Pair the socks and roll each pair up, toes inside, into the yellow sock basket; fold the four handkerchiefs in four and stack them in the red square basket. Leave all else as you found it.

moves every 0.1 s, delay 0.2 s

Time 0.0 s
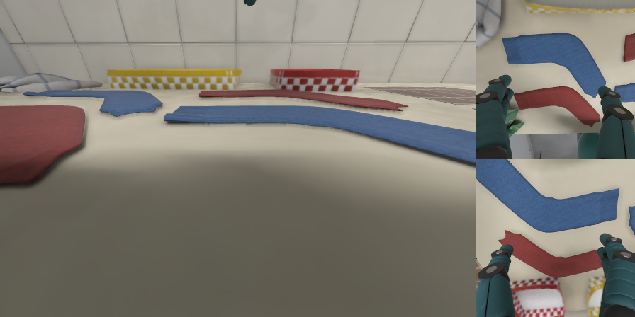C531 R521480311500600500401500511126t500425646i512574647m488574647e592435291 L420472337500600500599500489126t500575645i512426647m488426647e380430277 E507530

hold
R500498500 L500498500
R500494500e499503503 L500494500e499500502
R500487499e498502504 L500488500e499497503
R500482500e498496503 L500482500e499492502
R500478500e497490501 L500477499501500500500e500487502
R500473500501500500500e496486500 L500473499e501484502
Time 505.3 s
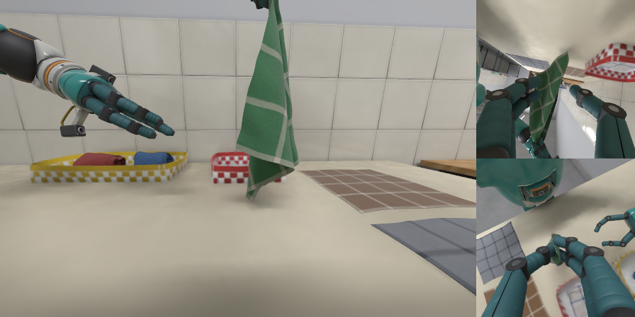C512 R510452315478582447408500538000t500495645i512504646m488504646e574422294 L464501318588547496496516599042t500530646i512471647m488471647e370457262 E497512

hold
hold
hold
hold
hold
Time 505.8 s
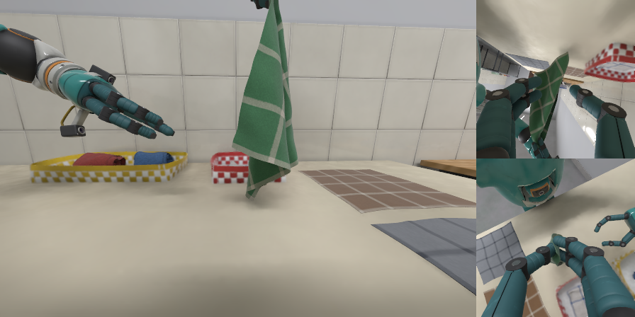C512 R510452315478582447408500538000t500495645i512504646m488504646e574422294 L464501318588547496496516599042t500530646i512471647m488471647e370457262 E497512

hold
hold
hold
hold
hold
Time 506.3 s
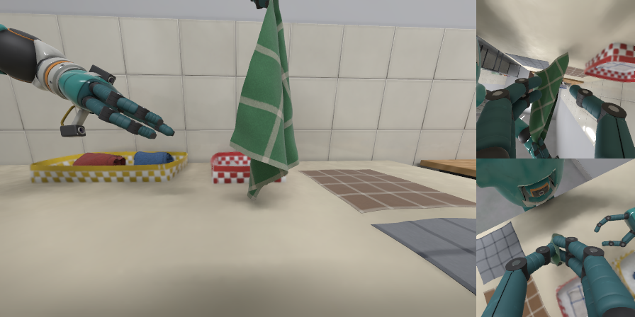C512 R510452315478582447408500538000t500495645i512504646m488504646e574422294 L464501318588547496496516599042t500530646i512471647m488471647e370457262 E497512

hold
hold
hold
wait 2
L503500499500501499500
L507500497500502497500
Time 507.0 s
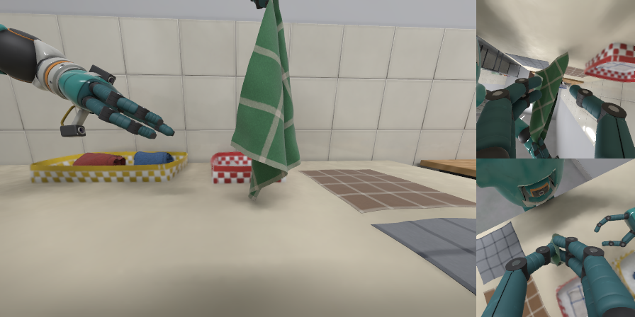C512 R510452315478582447408500538000t500495645i512504646m488504646e574422294 L464501318588547496496516599042t500530646i512471647m488471647e370457262 E497512

L510500496500503497500
L511500496500503497500
L512500496500504496500
L512500495500504495500i500499500
L513500495499505495500
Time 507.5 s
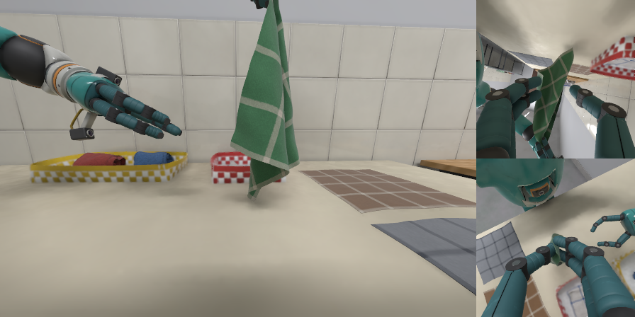C512 R510452315478582447408500538000t500495645i512504646m488504646e574422294 L468501317590543492501516599042t500530646i512471647m488471647e370458264 E497512

L514500495499505495500
L515500495500505495500
L515500494500505495500
L515499494500505495500
L515499495500504496500
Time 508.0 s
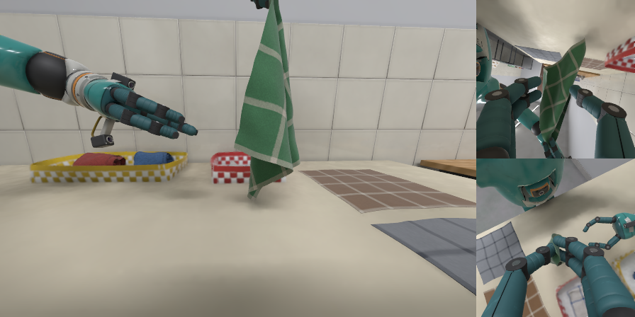C512 R510452315478582447408500538000t500495645i512504646m488504646e574422294 L476501314592535484511516598042t500530646i512471647m488471647e373463269 E497512

L514500495500504496500
L513500495500504495500t500501500m500499500
L512500495500504496500
L511500496500504496500
L510500497499503497500
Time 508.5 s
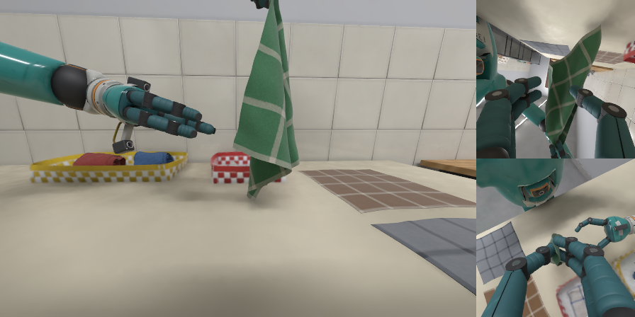C512 R510452315478582447408500538000t500495645i512504646m488504646e574422294 L483500311593527476521514597043t500530646i512471647m488471647e376467274 E497512

L508500497499502498500
hold
L501500499500501499500
L500500500
hold
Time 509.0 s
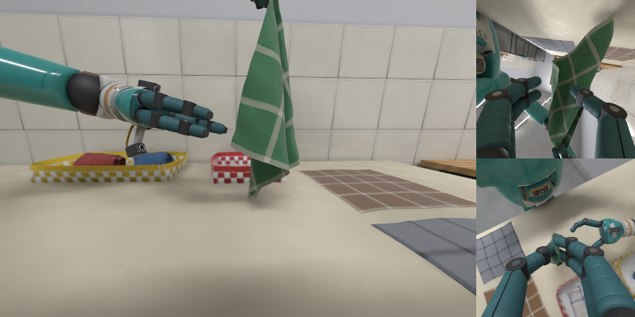C512 R510452315478582447408500538000t500495645i512504646m488504646e574422294 L487500309593523472525514596044t500531646i512471647m488470647e379470277 E497512

hold
hold
hold
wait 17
L503501499
L506501499
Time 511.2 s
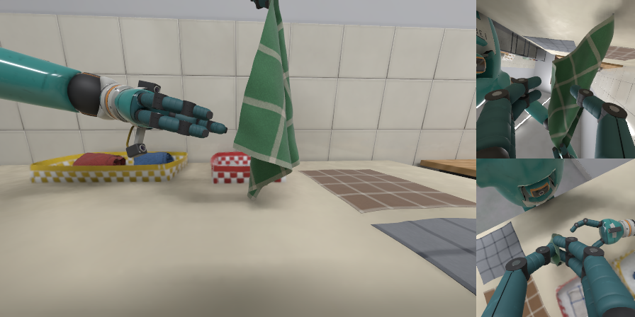C512 R510452315478582447408500538000t500495645i512504646m488504646e574422294 L487500309593523471526514596044t500531646i512471647m488470647e379471277 E497512

L508502498500501500500
L508502498500502500500t500498500i500501500m500501500
L509503498t500499500
L510503498500501500500
L511503497501502500500m500501500
